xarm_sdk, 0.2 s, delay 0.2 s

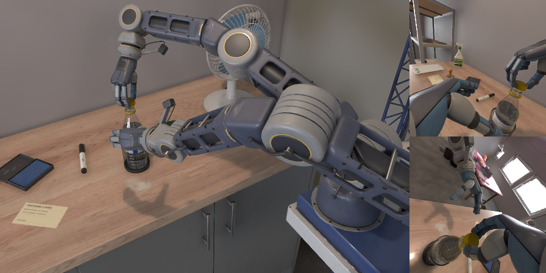R 530 -666 238, 0 0 -100, 76 65 0, 25, tips 13 20 105, 20 59 105, 5 58 105, -8 36 47. L 560 -557 204, -28 -81 -52, -94 34 -1, 81, tips 13 10 103, 18 -89 104, 3 -89 105, -11 -90 102. Camera 779 252 798, -38 -71 -60, -88 47 -1
right.set_servo_cartesian([530.2, -666.0, 237.8, -179.9, -0.3, 130.2])
right.set_gripper_position(268)
right.move_thumb(13.2, 20.2, 104.5)
right.move_index(20.1, 58.5, 105.4)
right.move_middle(5.1, 57.9, 105.1)
right.move_ring(-8.5, 35.8, 47.1)
left.set_servo_cartesian([559.8, -557.4, 203.9, -178.9, -58.9, -110.6])
left.set_gripper_position(850)
left.move_thumb(12.6, 10.3, 103.3)
left.move_index(17.8, -89.0, 104.3)
left.move_middle(3.4, -89.5, 105.3)
left.move_ring(-10.6, -90.1, 102.1)

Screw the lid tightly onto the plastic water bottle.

right.set_servo_cartesian([530.2, -665.8, 238.2, -180.0, -0.3, 130.2])
right.set_gripper_position(112)
right.move_thumb(13.8, 28.6, 102.8)
right.move_index(20.0, 54.6, 104.8)
right.move_middle(5.1, 53.5, 103.5)
right.move_ring(-8.4, 35.8, 47.1)
left.set_servo_cartesian([555.3, -608.6, 167.8, -180.3, -61.4, -112.9])
